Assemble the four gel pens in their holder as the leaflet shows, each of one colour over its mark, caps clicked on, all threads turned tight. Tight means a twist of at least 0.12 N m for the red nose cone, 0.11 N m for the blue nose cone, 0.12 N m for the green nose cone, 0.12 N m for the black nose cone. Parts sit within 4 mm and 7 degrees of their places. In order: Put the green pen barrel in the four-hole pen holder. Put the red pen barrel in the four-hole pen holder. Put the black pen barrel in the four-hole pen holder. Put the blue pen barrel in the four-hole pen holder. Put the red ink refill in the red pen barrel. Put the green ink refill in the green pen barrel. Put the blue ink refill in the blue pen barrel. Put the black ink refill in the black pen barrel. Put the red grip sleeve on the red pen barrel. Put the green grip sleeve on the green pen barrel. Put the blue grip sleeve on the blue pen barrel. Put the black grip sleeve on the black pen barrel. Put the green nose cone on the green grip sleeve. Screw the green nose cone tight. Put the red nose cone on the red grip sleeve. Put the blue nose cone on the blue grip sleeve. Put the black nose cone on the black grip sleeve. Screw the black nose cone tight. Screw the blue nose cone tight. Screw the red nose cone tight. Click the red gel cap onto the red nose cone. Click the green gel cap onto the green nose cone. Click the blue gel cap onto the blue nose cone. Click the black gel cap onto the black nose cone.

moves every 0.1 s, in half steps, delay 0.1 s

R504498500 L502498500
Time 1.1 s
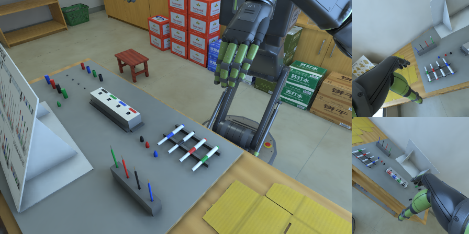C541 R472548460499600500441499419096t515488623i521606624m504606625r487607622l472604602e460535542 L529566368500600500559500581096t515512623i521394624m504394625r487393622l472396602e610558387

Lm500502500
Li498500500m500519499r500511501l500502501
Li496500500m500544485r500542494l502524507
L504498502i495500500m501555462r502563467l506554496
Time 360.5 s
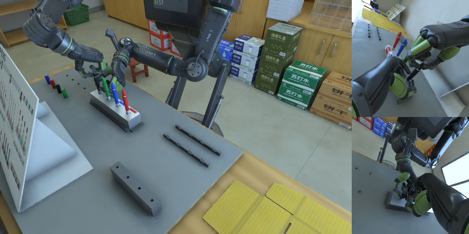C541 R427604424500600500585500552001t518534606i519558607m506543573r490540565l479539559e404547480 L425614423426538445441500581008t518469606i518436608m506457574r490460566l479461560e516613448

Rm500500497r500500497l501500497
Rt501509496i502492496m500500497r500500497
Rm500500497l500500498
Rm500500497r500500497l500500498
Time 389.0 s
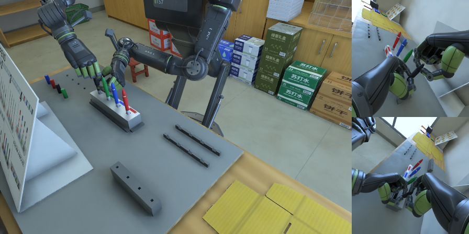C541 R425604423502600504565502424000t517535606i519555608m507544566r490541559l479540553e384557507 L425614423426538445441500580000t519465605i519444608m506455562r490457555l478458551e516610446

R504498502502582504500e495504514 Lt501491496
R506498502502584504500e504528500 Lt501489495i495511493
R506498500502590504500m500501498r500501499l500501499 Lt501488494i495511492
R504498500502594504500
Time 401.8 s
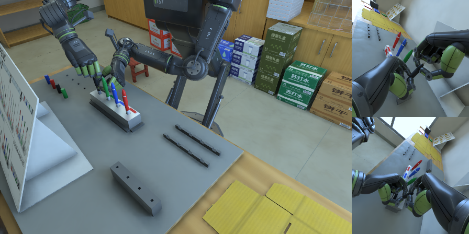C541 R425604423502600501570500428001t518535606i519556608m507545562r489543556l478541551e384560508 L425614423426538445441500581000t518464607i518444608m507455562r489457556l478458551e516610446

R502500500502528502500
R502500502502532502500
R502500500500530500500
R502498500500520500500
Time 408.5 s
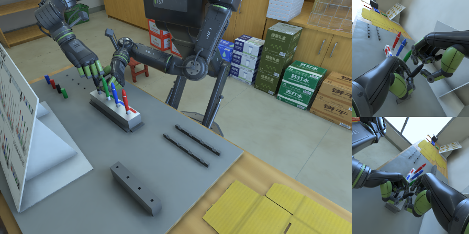C541 R425604423502600501580499440008t517531607i518563608m506543574r490540566l479539559e385559506 L425613423426538445441500581000t518463606i519443609m507455562r489457556l478458551e516610446

Ri501495500
Rt500498500i500495500
Ri500495500
Rt501503497i501496497
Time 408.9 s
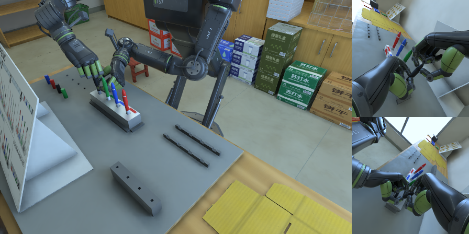C541 R425604423502600501580499440003t517533607i518558608m506543574r490540566l479539559e385559506 L425613423425538445441500581000t518463606i519443609m507455562r489457556l478458551e516610446

Rt502516491i503488491m500500498r500500498l500500498 Li506527476
Rt504525484i505480484m500500497r500500497
Rt504526483i506478482m500500497r500500497l501500497
Ri505477483m500500497r500500497
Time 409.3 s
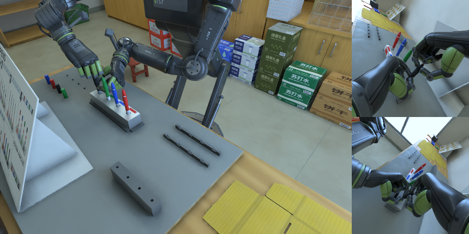C541 R425604423502600501580499440001t518534606i519557607m506544571r490540564l479539558e385559506 L425614423426538445441500581000t518463606i519443609m507455562r489457556l478458551e516610446

Rt503522487i505480486m500500497r500500497l501501497
Rt502517490i504483489m500500497r500500497
Rt501513493i502487492m500500497r500500497l500500498
Rm500500497r500501497l500500498
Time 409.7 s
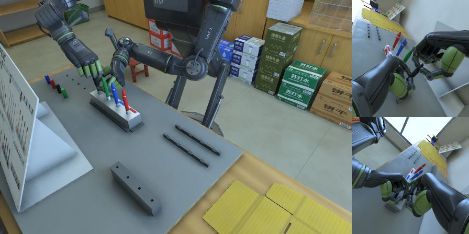C541 R425604423502600501580499440000t518535606i519556608m506544568r490540560l479540554e385559506 L425614423425538445441500581000t518463606i519443609m507455562r489457556l478458551e516610446

Rm500500497l500500498
hold
Rt502513493m500501498r500501498l500501499
Ri499487491m500501498l500501499
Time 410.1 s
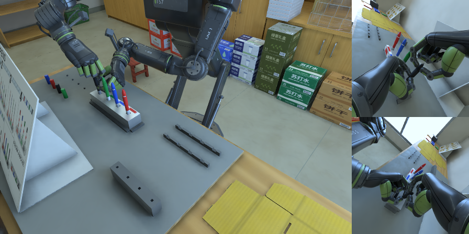C541 R425604423502600501580499440000t517535606i523556608m506544565r490541558l479540552e385559506 L425614423426538445441500581000t518463606i519443609m507455562r489457556l478458551e516610446

Rt503514492r499501499
Rt503515492i500486490r499501499l500501499
Rt503517491i503484489
Rt503521487i504481485r500502499
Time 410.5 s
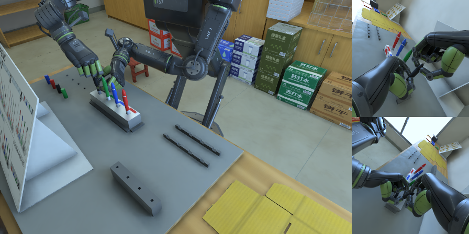C541 R425604423502600501580499440001t518535606i519556608m506545563r490542556l478541551e385559506 L425614423426538445441500581000t518463606i519443609m507455562r489457556l478458551e516610446

Rt503519489i504482487
Rt503516491i503484489m500501499
Rt502512494i502487492
Rt503514493i503486491
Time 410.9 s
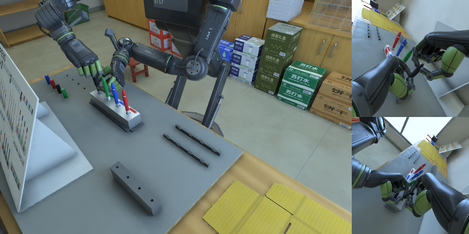C541 R425604423502600501580499440001t517535606i519556608m506545562r490543556l478542551e385559506 L425614423425538445441500581000t518463606i519443609m507455562r489457556l478458551e516610446

hold
Ri502486490m500500501
hold
Rt502514493
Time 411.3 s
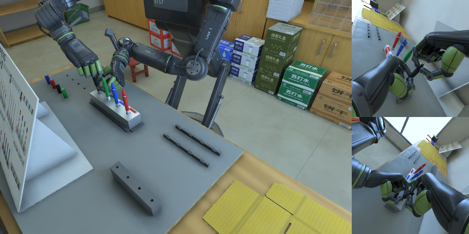C541 R425604423502600501580499440001t518535606i519556608m506546562r490543556l478542551e385559506 L425614423425538445441500581000t518463606i519443609m507455562r489457556l478458551e516610446

Rt502513494i503487492
hold
R502500500500504502500t503515492i504485490
R502500500500518502500t503518489i504483487
R500500500502536502500t504521487i505481485e488484519
R500500500502544500500t504523485i506478482
